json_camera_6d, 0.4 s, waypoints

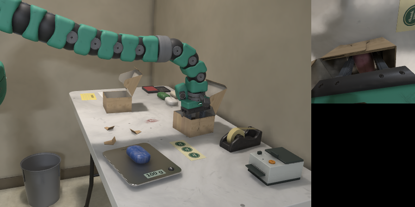R 157 95 1180, 2 94 33, -85 19 -49, 54. Camera 458, 4 -95 -30
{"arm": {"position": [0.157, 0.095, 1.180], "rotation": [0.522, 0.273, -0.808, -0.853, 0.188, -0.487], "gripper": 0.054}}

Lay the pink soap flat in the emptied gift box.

{"arm": {"position": [0.156, 0.096, 1.181], "rotation": [0.522, 0.274, -0.808, -0.853, 0.186, -0.488], "gripper": 0.066}}
